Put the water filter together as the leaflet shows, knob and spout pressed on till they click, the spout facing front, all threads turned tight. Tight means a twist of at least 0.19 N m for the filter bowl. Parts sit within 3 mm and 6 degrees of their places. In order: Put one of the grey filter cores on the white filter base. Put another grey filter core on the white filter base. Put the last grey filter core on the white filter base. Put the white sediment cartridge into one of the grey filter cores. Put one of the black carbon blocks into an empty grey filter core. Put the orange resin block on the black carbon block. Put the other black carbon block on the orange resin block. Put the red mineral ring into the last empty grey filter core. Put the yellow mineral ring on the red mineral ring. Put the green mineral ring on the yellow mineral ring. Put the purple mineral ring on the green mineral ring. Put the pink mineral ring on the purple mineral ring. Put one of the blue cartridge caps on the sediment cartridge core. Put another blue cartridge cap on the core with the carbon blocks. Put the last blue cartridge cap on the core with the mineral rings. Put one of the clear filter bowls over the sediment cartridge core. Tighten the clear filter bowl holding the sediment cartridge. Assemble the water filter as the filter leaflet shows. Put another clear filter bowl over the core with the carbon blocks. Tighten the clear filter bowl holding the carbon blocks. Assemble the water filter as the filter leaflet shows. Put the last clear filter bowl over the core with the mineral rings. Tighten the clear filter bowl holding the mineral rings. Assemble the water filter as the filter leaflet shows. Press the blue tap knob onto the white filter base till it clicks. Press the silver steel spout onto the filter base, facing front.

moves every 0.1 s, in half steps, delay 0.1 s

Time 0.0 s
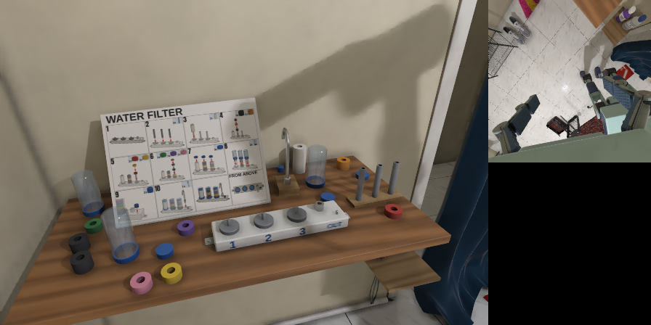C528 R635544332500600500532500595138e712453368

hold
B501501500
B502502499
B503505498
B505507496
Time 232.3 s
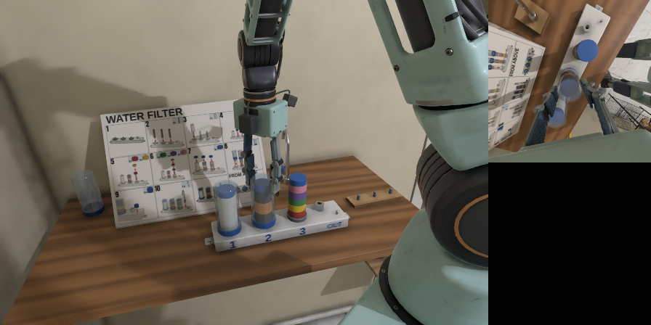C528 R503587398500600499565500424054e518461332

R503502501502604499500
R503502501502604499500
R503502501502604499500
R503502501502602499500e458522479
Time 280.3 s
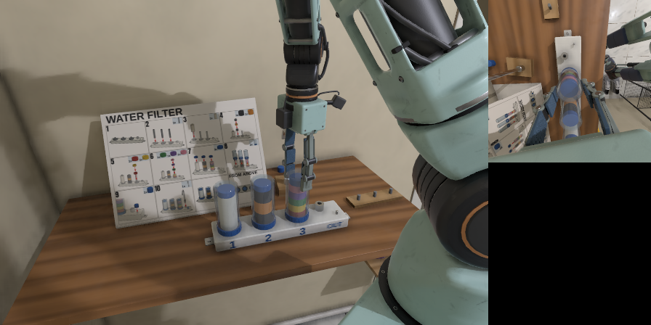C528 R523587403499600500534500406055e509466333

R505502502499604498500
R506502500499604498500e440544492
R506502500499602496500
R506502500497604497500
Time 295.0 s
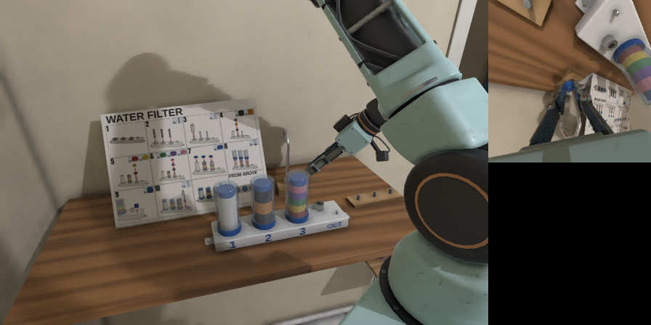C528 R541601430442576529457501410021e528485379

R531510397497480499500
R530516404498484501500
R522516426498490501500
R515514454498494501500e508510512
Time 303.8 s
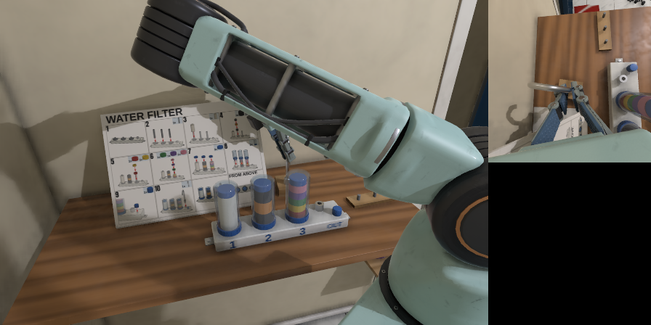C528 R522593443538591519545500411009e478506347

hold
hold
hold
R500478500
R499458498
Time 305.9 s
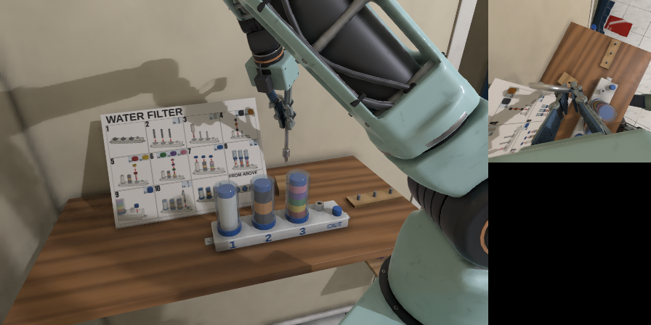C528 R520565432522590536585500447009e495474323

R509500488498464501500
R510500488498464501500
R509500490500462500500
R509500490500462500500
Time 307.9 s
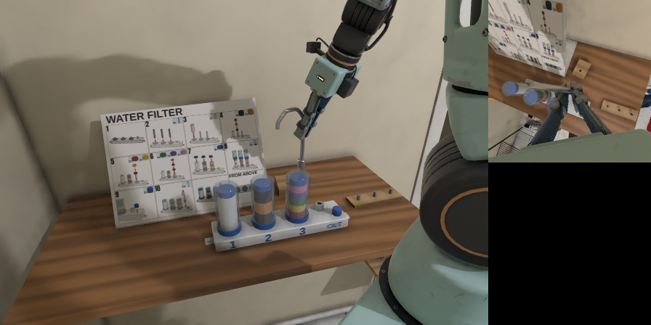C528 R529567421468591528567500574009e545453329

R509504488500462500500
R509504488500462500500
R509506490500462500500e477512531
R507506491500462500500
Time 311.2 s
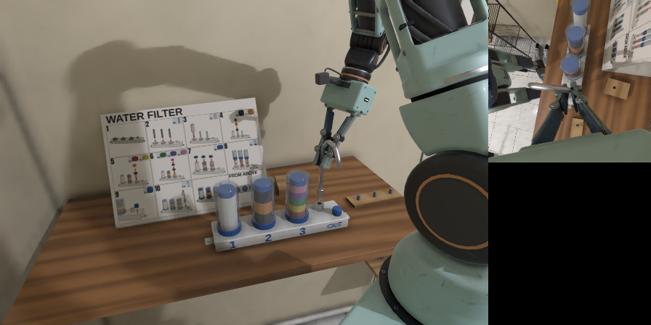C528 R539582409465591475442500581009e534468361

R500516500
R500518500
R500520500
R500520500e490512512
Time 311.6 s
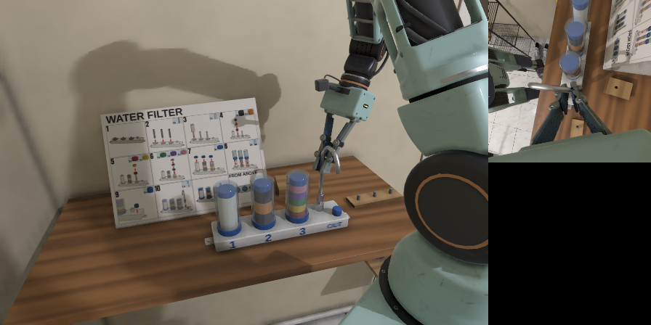C528 R539586409465591475442500581009e534469364

R500518500
R500518500
R500520500
R498518501499500498500
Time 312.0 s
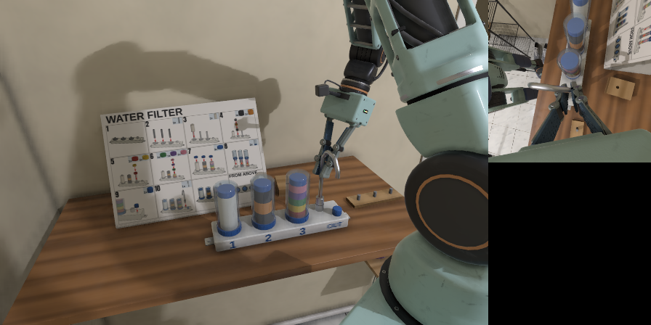C528 R539587409465590476442499581009e533470365

hold
hold
R498506501
R500498500
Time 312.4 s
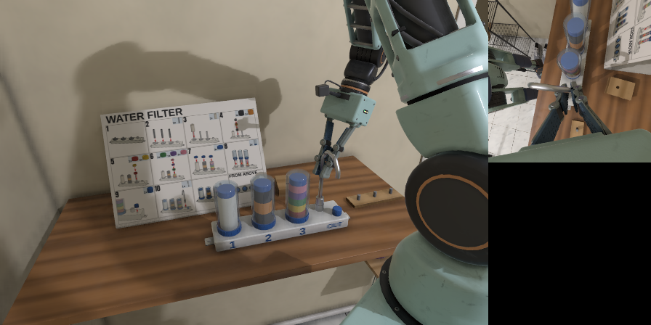C528 R539587409465590475442500581009e533470365

R500496500
hold
hold
R500498500500500500521
hold
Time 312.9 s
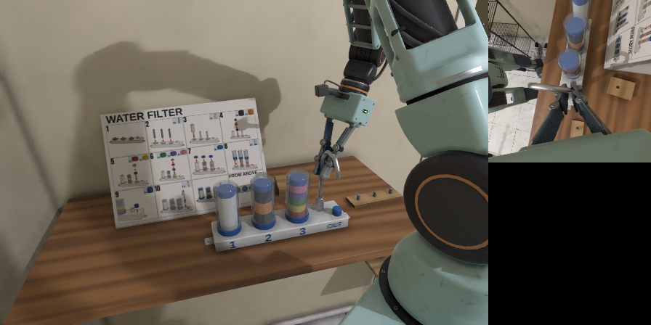C528 R539587409465591475442500581009e533470364

R500500500
hold
hold
hold
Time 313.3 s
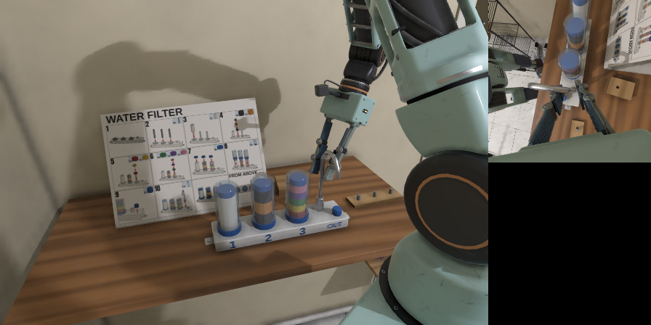C528 R539587409465591475442500581030e533470364

R508480504
R517458511
R526436518
R528420520
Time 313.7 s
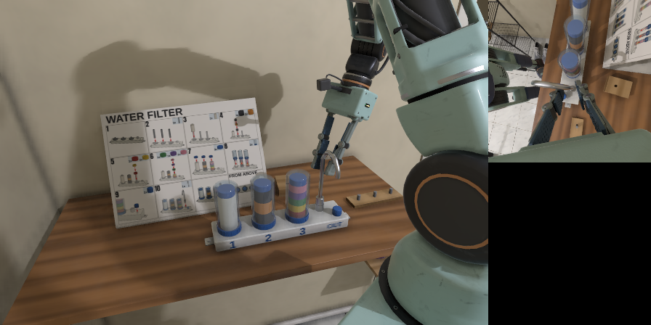C528 R541581411465591476442500581030e535468362

R522410515e513482476
R516408509
R509410507
R508416504
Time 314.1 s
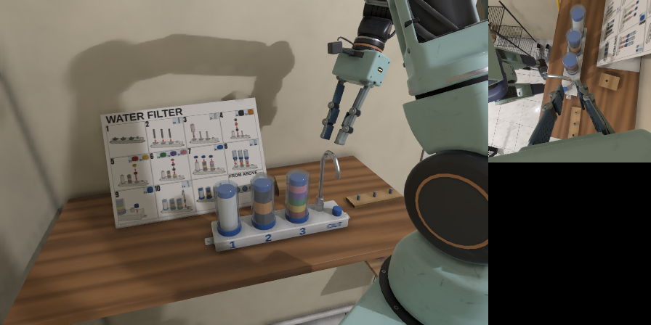C528 R546562414466591476442500581030e538463356

R505436502
R501460502
R501484502
R500496500
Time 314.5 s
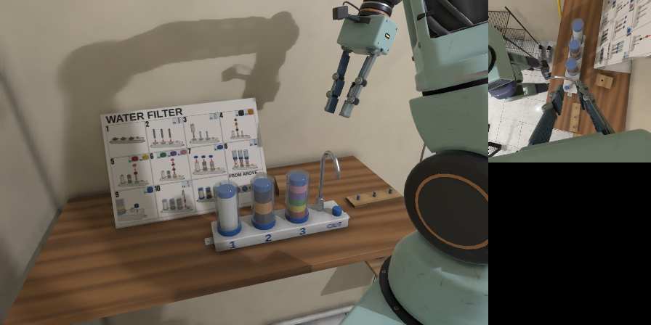C528 R547550415466591476442500581030e540462353

hold
hold
hold
hold
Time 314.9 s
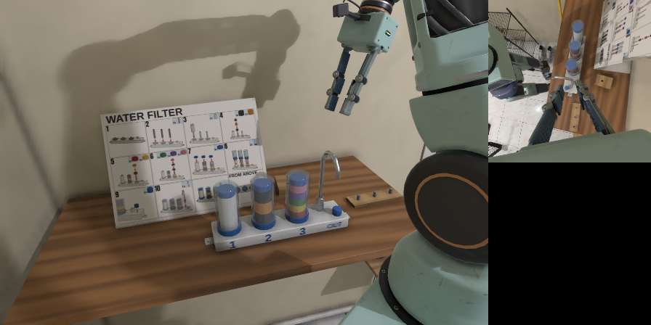C528 R547549415465591475442500581030e540462353

hold
hold
hold
hold
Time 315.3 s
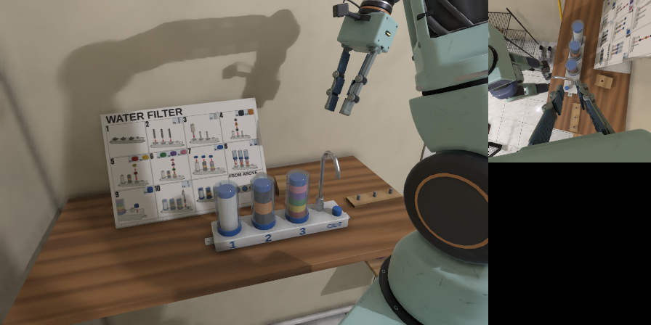C528 R547549415465591475442500581030e540462353

done
